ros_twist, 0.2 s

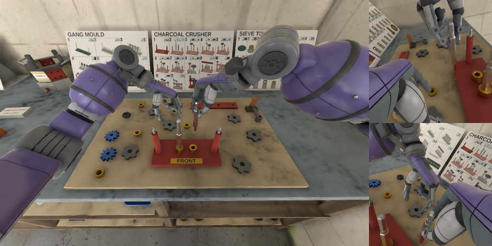R 490 -39 150, -17 30 -94, 89 46 -1, 2, tips 16 35 124, 16 59 125, 6 45 63, -10 43 56. L 544 53 83, -34 -10 -94, -30 95 0, 34, tips 15 -13 124, 15 -80 125, 7 -44 74, -10 -40 66. Base. Head 0 45. Camera 187 0 406, 71 0 -71, 0 -100 0

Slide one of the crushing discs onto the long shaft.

right_twist: {linear: {x: -0.103, y: 0.013, z: 0.008}, angular: {x: 0.00, y: -0.02, z: -0.05}}
right_gripper: {position: 0.000}
right_thumb: {thumb_x: 0.000, thumb_y: 0.000, thumb_z: 0.000}
right_index: {index_x: 0.000, index_y: 0.000, index_z: 0.000}
right_middle: {middle_x: 0.000, middle_y: 0.000, middle_z: 0.000}
right_ring: {ring_x: 0.000, ring_y: 0.000, ring_z: 0.000}
left_twist: {linear: {x: 0.060, y: 0.020, z: -0.062}, angular: {x: 0.00, y: 0.00, z: -0.44}}
left_gripper: {position: 0.034}
left_thumb: {thumb_x: 0.000, thumb_y: 0.000, thumb_z: 0.000}
left_index: {index_x: 0.000, index_y: 0.000, index_z: 0.000}
left_middle: {middle_x: 0.000, middle_y: 0.000, middle_z: 0.000}
left_ring: {ring_x: 0.000, ring_y: 0.000, ring_z: 0.000}
cmd_vel: {linear: {x: 0.000, y: 0.000}, angular: {z: 0.00}}
head: {pan: 0.00, tilt: 0.00}
